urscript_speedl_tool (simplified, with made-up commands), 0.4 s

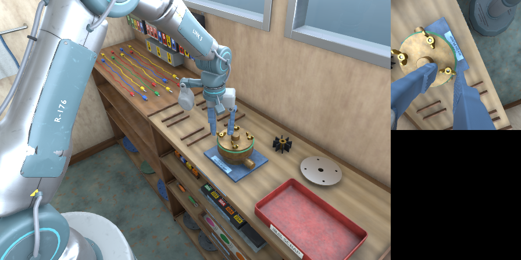R 21 549 659, -1 100 0, -99 -1 16, 36. Base. Camera 676, -5 64 77, 100 8 0

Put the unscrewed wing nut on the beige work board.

speedl(in_tool([0.011, -0.005, 0.014, 0.00, 0.00, 0.00]), a=5)
rq_move(152)
set_base([0.000, 0.000, 0.000])
